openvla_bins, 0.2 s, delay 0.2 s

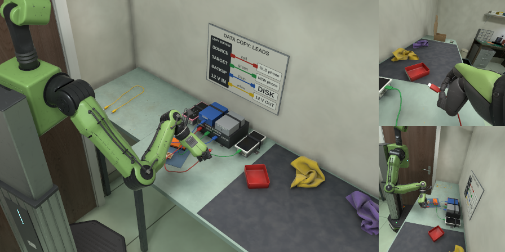R 66 126 1680, 33 55 76, 60 50 -62, 0, tips 17 38 107, 20 51 109, 7 45 63, -10 43 57. Base. Camera 1305, 1 -76 -65

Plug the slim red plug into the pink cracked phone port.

128 127 128 128 128 128 1 128 128 128 128 128 128 128 128 128 128 128 128 124 128 147
